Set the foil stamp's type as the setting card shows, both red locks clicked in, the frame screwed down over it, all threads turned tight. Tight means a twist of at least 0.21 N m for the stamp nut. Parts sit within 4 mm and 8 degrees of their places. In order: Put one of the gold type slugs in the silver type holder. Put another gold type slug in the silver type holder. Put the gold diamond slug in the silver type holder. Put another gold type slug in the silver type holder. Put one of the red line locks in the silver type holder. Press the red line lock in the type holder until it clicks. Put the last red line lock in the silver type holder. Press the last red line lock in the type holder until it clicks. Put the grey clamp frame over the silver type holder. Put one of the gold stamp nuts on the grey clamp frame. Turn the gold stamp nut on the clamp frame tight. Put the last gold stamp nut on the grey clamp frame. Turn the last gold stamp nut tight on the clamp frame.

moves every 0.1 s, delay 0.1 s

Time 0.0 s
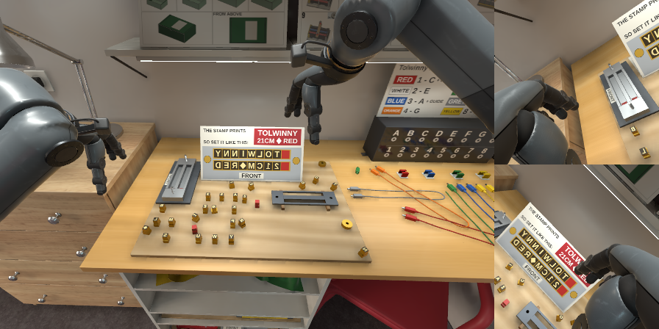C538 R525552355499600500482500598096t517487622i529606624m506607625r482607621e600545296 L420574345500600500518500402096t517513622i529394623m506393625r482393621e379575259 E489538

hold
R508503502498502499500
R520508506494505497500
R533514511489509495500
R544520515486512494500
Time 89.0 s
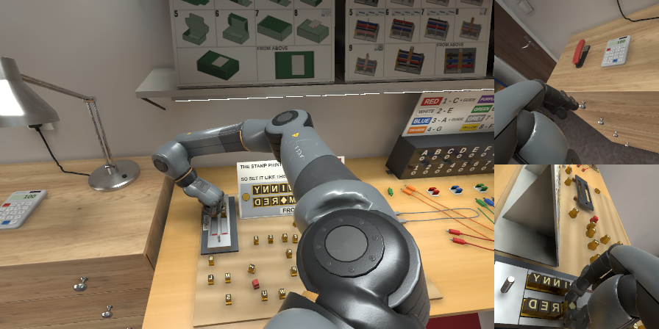C538 R469637369499600499594500465000t517536623i525558625m506545564r486543556e518556348 L361573269500600500577500436096t517513622i529394623m506393625r482393621e386575177 E449538

R500503501
R499501502
hold
hold
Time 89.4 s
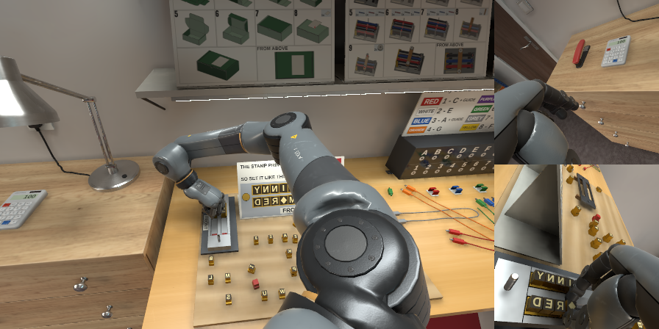C538 R469639369499600499594501465000t517536623i525558625m506545564r486543556e517557348 L361573269500600500577500436096t517513622i529394623m506393625r482393621e386575177 E449538

R500500500
hold
Rt502510497i499489496
Rt501503499i500496499
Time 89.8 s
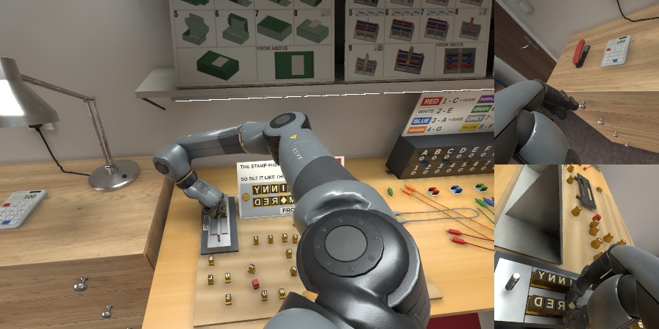C538 R469639370499600499594501465000t517536623i525558625m506545564r486543556e517557348 L361573269500600500577500436096t517513622i529394623m506393625r482393621e386575177 E449538

Rt500499500i500501500
Rt500499500i500501500
Rt500498500i500502500
Ri500502500
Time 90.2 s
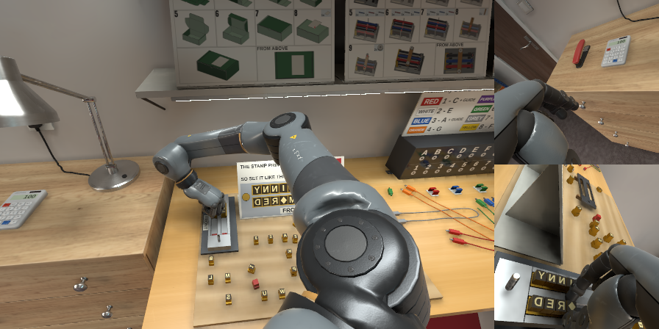C538 R469639370499600499594501465002t516534623i525560625m506545564r486543556e517557348 L361573269500600500577500436096t517513622i529394623m506393625r482393621e386575177 E449538

Rt501497500i501503500
Ri501504500
hold
hold
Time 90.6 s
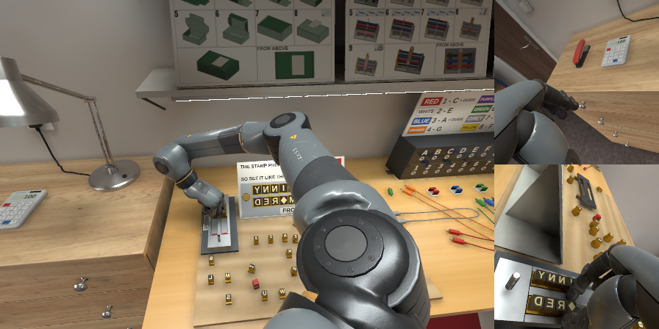C538 R469639370499600499594501465006t517531623i525562625m506545564r486543556e517557348 L361573269500600500577500436096t517513622i529394623m506393625r482393621e386575177 E449538

R501498500i500503500
R501488500
R501479499500499500500
R503481491500492500500i500499500m500500501r500500501
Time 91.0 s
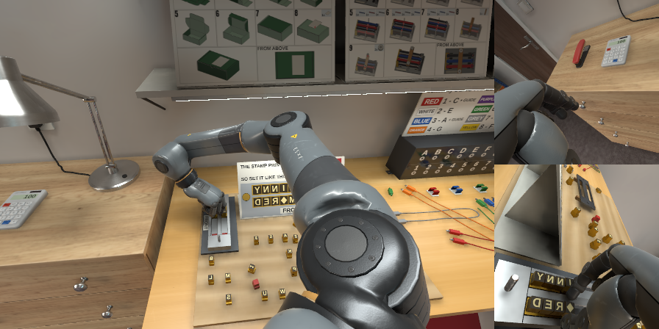C538 R469637369499600499594500466008t517531623i525564625m506545564r486543556e518556348 L361573269500600500577500436096t517513622i529394623m506393625r482393621e386575177 E449538

R507488481500483500500m500499505r500499505
R511493471500474500500i500498500m500500506
R513495464500468500500m500500506r500499505
R515497460500465499500m500500506r500499505
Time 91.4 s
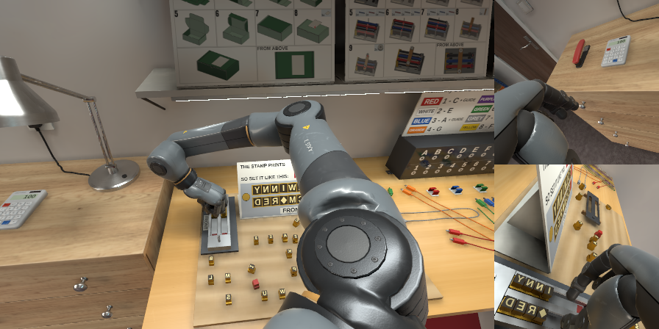C538 R472631362499600499599501489007t517531623i525564625m506544568r487542560e524550348 L361573269500600500577500436096t517513622i529394623m506393625r482393621e386575177 E449538

R515498460500465499500m500499505r500499505
R514500460499466500500r500499504
R514501460499466500500
R514502460500465499500m500500501
